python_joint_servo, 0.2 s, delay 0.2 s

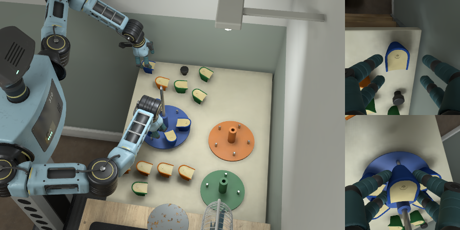R joints 80 -7 -95 72 -91 72 109, 396 166 119, -9 21 -97, -85 49 19, 27, tips 19 -22 129, 19 22 129, -19 26 131, -19 -28 131. L joints 72 110 -101 118 -113 57 108, 302 531 81, 13 19 -97, -3 98 19, 56, tips 19 36 131, 19 -36 131, -19 -36 131, -19 37 131. Torso joints 757. Base. Camera 671 -664 1537, -12 53 -84, 99 16 -4
right.servo_j([1.394, -0.120, -1.665, 1.257, -1.582, 1.256, 1.900])
right.gripper.move(0.027)
right.move_thumb(0.019, -0.022, 0.129)
right.move_index(0.019, 0.022, 0.129)
right.move_middle(-0.019, 0.026, 0.131)
right.move_ring(-0.019, -0.028, 0.131)
left.servo_j([1.262, 1.928, -1.769, 2.067, -1.971, 1.001, 1.882])
left.gripper.move(0.056)
left.move_thumb(0.019, 0.036, 0.131)
left.move_index(0.019, -0.036, 0.131)
left.move_middle(-0.019, -0.036, 0.131)
left.move_ring(-0.019, 0.037, 0.131)
torso.move(0.757)
base.move(0.000, 0.000, 0.000)

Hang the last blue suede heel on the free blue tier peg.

right.servo_j([1.390, -0.133, -1.662, 1.249, -1.579, 1.255, 1.875])
right.gripper.move(0.012)
right.move_thumb(0.019, -0.008, 0.125)
right.move_index(0.019, -0.002, 0.120)
right.move_middle(-0.019, -0.005, 0.119)
right.move_ring(-0.019, 0.005, 0.117)
left.servo_j([1.262, 1.928, -1.769, 2.067, -1.970, 1.001, 1.881])
left.move_ring(-0.019, 0.036, 0.131)
